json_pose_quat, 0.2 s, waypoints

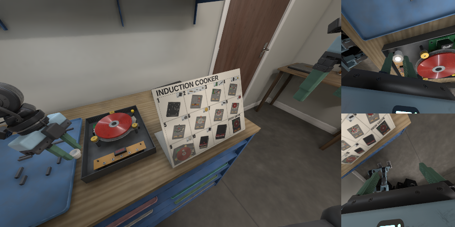R 403 -420 1155, 0 0 -100, 0 -100 0, 110. L 446 283 965, -6 -26 -96, 98 -20 -1, 28. Base. Camera 204 -11 1303, 75 -10 -65, -13 -99 0
{"right": {"position": [0.403, -0.420, 1.155], "rotation": [0.001, 1.000, 0.000, 0.000], "gripper": 0.110}, "left": {"position": [0.446, 0.283, 0.965], "rotation": [0.081, 0.768, 0.626, -0.107], "gripper": 0.028}, "base": [0.000, 0.000, 0.000]}

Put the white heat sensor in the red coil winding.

{"right": {"position": [0.402, -0.420, 1.155], "rotation": [0.000, 1.000, 0.000, 0.000]}, "left": {"position": [0.495, 0.258, 0.965], "rotation": [0.086, 0.771, 0.624, -0.098], "gripper": 0.000}, "base": [0.000, 0.001, 0.000]}
